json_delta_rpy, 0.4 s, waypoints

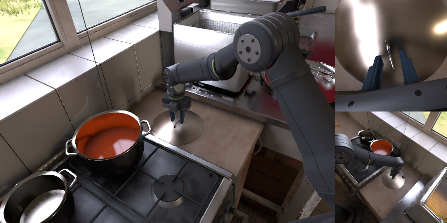R 282 -600 11, 0 0 -100, -83 55 0, 32. Camera 419 106 659, -11 -76 -64, -98 19 -6

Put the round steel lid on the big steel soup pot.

{"arm": {"position": {"x": 0.1, "y": -0.3, "z": -4.6}, "rotation": {"roll": -0.1, "pitch": 0.0, "yaw": 0.0}, "grip": 0.00}}
